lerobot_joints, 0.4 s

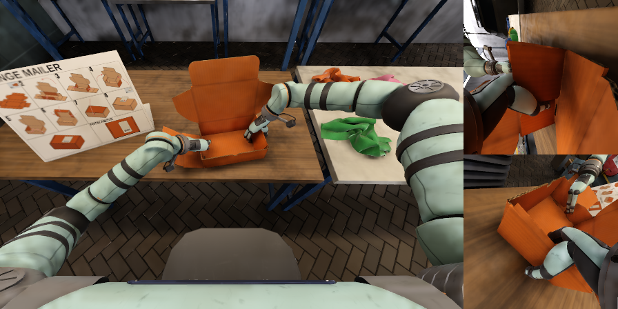R joints 89 43 -98 74 -70 59 93, 530 -106 824, 4 -16 -99, -21 96 -17, 44, tips 13 11 104, 17 69 105, 3 67 105. L joints 28 40 -33 115 57 -59 -35, 498 113 830, 66 3 -75, -5 100 0, 0, tips 13 -33 104, 18 -42 106, 3 -41 104. Torso joints 228. Base. Head 0 50. Camera 141 0 1337, 52 0 -86, 0 -100 0
{"right_j1.pos": 89.1, "right_j2.pos": 43.1, "right_j3.pos": -98.1, "right_j4.pos": 74.1, "right_j5.pos": -69.6, "right_j6.pos": 59.0, "right_j7.pos": 93.4, "right_grip.pos": 55, "right_thumb_x.pos": 12.8, "right_thumb_y.pos": 10.9, "right_thumb_z.pos": 104.3, "right_index_x.pos": 17.3, "right_index_y.pos": 68.7, "right_index_z.pos": 105.1, "right_middle_x.pos": 3.0, "right_middle_y.pos": 66.9, "right_middle_z.pos": 105.3, "left_j1.pos": 28.1, "left_j2.pos": 40.3, "left_j3.pos": -33.0, "left_j4.pos": 114.6, "left_j5.pos": 57.3, "left_j6.pos": -58.8, "left_j7.pos": -34.8, "left_grip.pos": 0, "left_thumb_x.pos": 13.3, "left_thumb_y.pos": -32.8, "left_thumb_z.pos": 103.8, "left_index_x.pos": 17.8, "left_index_y.pos": -42.1, "left_index_z.pos": 105.5, "left_middle_x.pos": 3.5, "left_middle_y.pos": -41.1, "left_middle_z.pos": 103.6, "t1.pos": 228.1, "forward.pos": 0.0, "left.pos": 0.0, "turn_left.pos": 0.0, "pan.pos": 0.0, "tilt.pos": 50.5}

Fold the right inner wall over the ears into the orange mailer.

{"right_j1.pos": 89.3, "right_j2.pos": 43.1, "right_j3.pos": -98.2, "right_j4.pos": 73.7, "right_j5.pos": -69.7, "right_j6.pos": 59.5, "right_j7.pos": 93.1, "right_grip.pos": 37, "right_thumb_x.pos": 13.2, "right_thumb_y.pos": 24.7, "right_thumb_z.pos": 102.5, "right_index_x.pos": 17.1, "right_index_y.pos": 60.3, "right_index_z.pos": 104.2, "right_middle_x.pos": 3.7, "right_middle_y.pos": 62.9, "right_middle_z.pos": 104.1, "left_j1.pos": 28.0, "left_j2.pos": 40.1, "left_j3.pos": -33.1, "left_j4.pos": 114.3, "left_j5.pos": 56.9, "left_j6.pos": -58.4, "left_j7.pos": -35.3, "left_grip.pos": 0, "left_thumb_x.pos": 14.1, "left_thumb_y.pos": -66.8, "left_thumb_z.pos": 83.8, "left_index_x.pos": 14.1, "left_index_y.pos": -13.7, "left_index_z.pos": 88.7, "left_middle_x.pos": 4.4, "left_middle_y.pos": -30.7, "left_middle_z.pos": 96.6, "t1.pos": 227.9, "forward.pos": 0.1, "left.pos": 0.0, "turn_left.pos": 0.0, "pan.pos": -0.1, "tilt.pos": 50.5}
